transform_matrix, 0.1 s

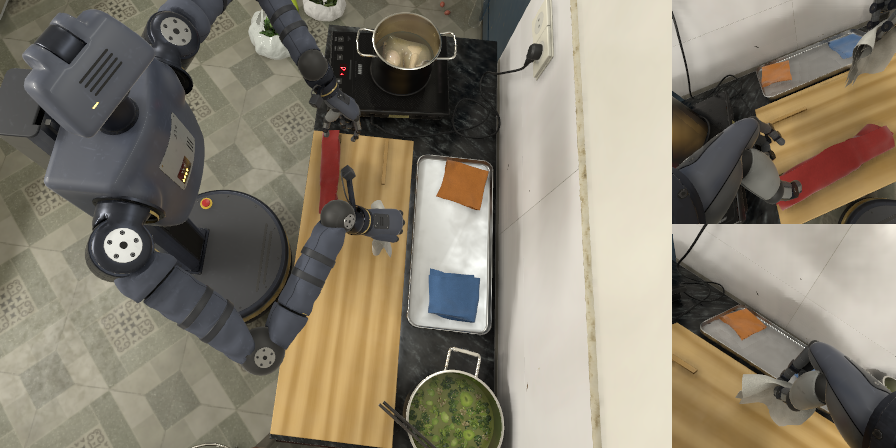R 576 -35 908, 8 18 -98, 99 6 9, 0, tips 14 37 125, 16 52 126, 6 45 63, -10 43 56, -22 41 51. L 439 227 848, -13 -34 -93, -99 1 13, 39, tips 15 -10 124, 15 -84 125, 6 -44 74, -10 -40 66, -21 -39 60. Base. Camera 473 -404 2007, -2 31 -95, 100 9 1
right matrix: -0.080 0.994 0.080 0.576 0.981 0.064 0.183 -0.035 0.177 0.093 -0.980 0.908; gripper: 0.000; thumb: 0.014 0.037 0.125; index: 0.016 0.052 0.126; middle: 0.006 0.045 0.063; ring: -0.010 0.043 0.056; little: -0.022 0.041 0.051
left matrix: 0.032 -0.991 -0.131 0.439 -0.942 0.014 -0.336 0.227 0.335 0.134 -0.933 0.848; gripper: 0.039; thumb: 0.015 -0.010 0.124; index: 0.015 -0.084 0.125; middle: 0.006 -0.044 0.074; ring: -0.010 -0.040 0.066; little: -0.021 -0.039 0.060
base: 0.000 0.000 0.000

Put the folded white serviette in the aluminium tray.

right matrix: -0.080 0.994 0.079 0.603 0.979 0.064 0.192 -0.025 0.185 0.093 -0.978 0.905; thumb: 0.016 0.048 0.121; index: 0.018 0.041 0.122; middle: 0.006 0.044 0.063; ring: -0.010 0.042 0.056; little: -0.021 0.041 0.052
left matrix: 0.031 -0.991 -0.131 0.439 -0.942 0.015 -0.336 0.227 0.335 0.134 -0.933 0.848
